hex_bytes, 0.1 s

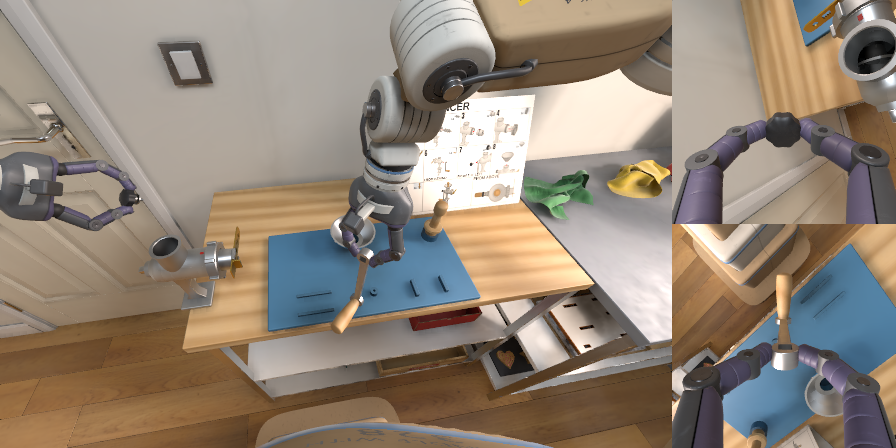R 50 371 255, -10 99 -12, -81 -1 58, 17, tips 0 -16 145, 0 18 146. L -368 325 344, 41 72 56, -8 64 -76, 23, tips 0 19 145, 0 -20 146. Base. Head -9 49. Camera 580, 0 75 66, 100 0 0

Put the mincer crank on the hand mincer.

800800800800800800FA5800800800800800800800800800800800800EFB800800800800800800800800800800800
